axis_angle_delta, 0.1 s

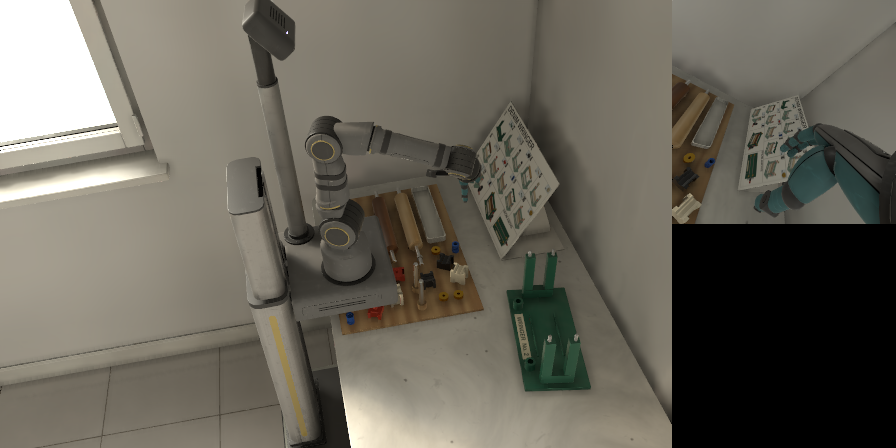R 398 12 1089, 4 5 -100, 53 84 7, 61, tips 13 4 105, 18 77 106, 3 79 105. Base. Camera 2 -1339 2283, 2 74 -67, 98 -14 -12

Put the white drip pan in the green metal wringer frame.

position: -0.5 8.0 -3.6; rotation: 0.08 -0.01 1.00 24.1; gripper: 6.8; thumb: 0.0 -0.5 -0.1; index: 0.0 0.3 -0.1; middle: 0.0 0.1 0.0
base: 0.0 0.0 0.0
